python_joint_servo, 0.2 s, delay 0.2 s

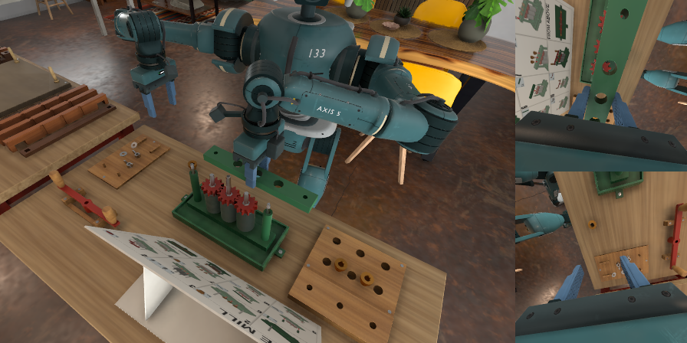R joints 98 78 -76 131 -74 106 -26, 313 -306 1028, 0 0 -100, 99 -17 0, 67. L joints 99 19 -81 88 99 -102 -29, 460 43 1044, 0 0 -100, -99 17 0, 40. Torso joints 357. Base. Camera 846 181 1475, -66 -24 -72, -38 92 5
right.servo_j([1.718, 1.370, -1.322, 2.278, -1.291, 1.844, -0.454])
right.gripper.move(0.067)
left.servo_j([1.734, 0.335, -1.407, 1.541, 1.723, -1.789, -0.505])
left.gripper.move(0.040)
torso.move(0.357)
base.move(0.000, 0.000, 0.000)

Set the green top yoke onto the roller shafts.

right.servo_j([1.718, 1.372, -1.322, 2.281, -1.290, 1.843, -0.454])
left.servo_j([1.743, 0.194, -1.411, 1.352, 1.696, -1.788, -0.556])
left.gripper.move(0.030)
